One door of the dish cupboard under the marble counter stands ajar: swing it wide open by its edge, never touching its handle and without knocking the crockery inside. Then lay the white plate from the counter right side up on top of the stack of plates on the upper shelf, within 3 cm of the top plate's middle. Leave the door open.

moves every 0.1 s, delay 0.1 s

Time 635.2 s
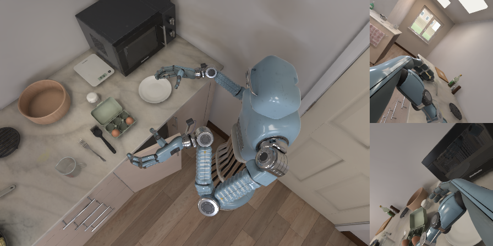C564 R481764437442510419419507558107t516523626i525655627m507655627r489656622l472656603e600790424 L463721331420518557558500581108t516477626i525345627m507345627r489344622l472344603e531764282

hold
L501502501498501500500
L502507504495503500500
L504513508492506500500
L505518511488508500500
L506521513485509501500e514499479
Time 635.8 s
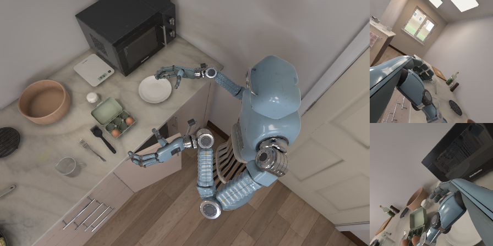C564 R481764437442510419419507558107t516523626i525655627m507655627r489656622l472656603e600790424 L464727334424525561564510576108t516477626i525345627m507345627r489344622l472344603e535765277

L507523514484510501500
L507523514484511500500
L507523514485510500500
L507522514485510500500
L507522515484510500500e506491484
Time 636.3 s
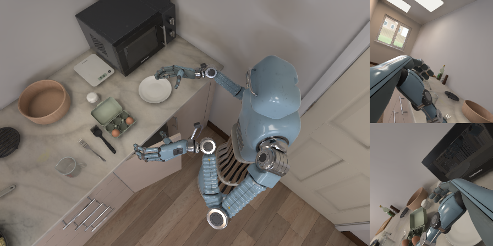C564 R481764437442510419419507558107t516523626i525655627m507655627r489656622l472656603e600790424 L469741342436543564577532556108t516477626i525345627m507345627r489344622l472344603e542764267

L507522514484510500500
L507522514485510500500
L508522514485511500500
L509521515484511500500
L509521515484510500500e498490493
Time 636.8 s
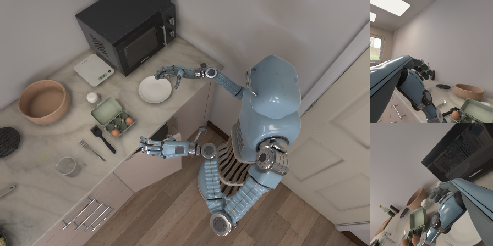C564 R481764437442510419419507558107t516523626i525655627m507655627r489656622l472656603e600790424 L473754350447561559584546528108t516477626i525345627m507345627r489344622l472344603e545760261

L509522514485510500500e496490494
L509522514485510500500e496491495
L509521515484510500500
L510521515484510500500
L510521515484510499500
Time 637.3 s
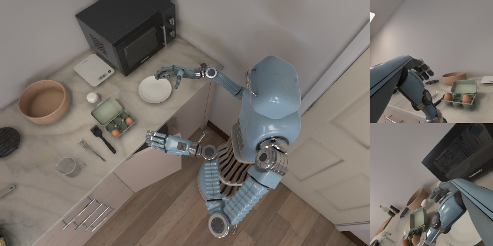C564 R481764437442510419419507558107t516523626i525655627m507655627r489656622l472656603e600790424 L479767358457577547586551497108t516477626i525345627m507345627r489344622l472344603e542756259

L510520515485510500500
L511521515485510500500
L511521515484510500500e487491504
L511521515484510500500e485490506
L512521515485510500500
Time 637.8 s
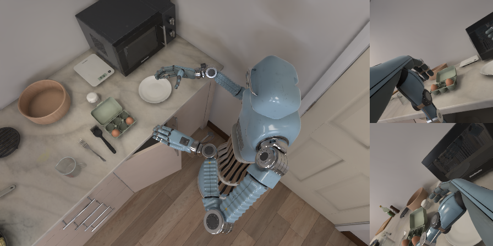C564 R481764437442510419419507558107t516523626i525655627m507655627r489656622l472656603e600790424 L485779365463588530582546466108t516477626i525345627m507345627r489344622l472344603e536752262

L512521515485510500500
L513521515484510500500
L513521514484510500500
L513521515484510499500e482493515
L513522515484510499500e481492518
